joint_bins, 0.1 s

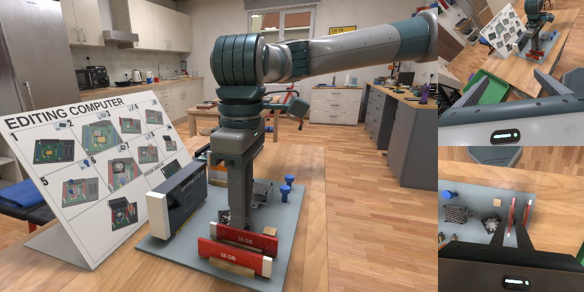R joints 81 1 -87 81 -99 92 -87, 589 112 81, -1 0 -100, 24 97 0, 26. L joints 17 94 -7 101 -47 61 -64, 554 482 329, 48 -62 -62, -86 -47 -19, 128. Torso joints 744. Base. Camera 552 478 337, 19 -93 -32, -98 -19 -3

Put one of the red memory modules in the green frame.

126 128 127 127 126 126 128 51 128 128 128 128 128 128 128 255 128 128 128 128
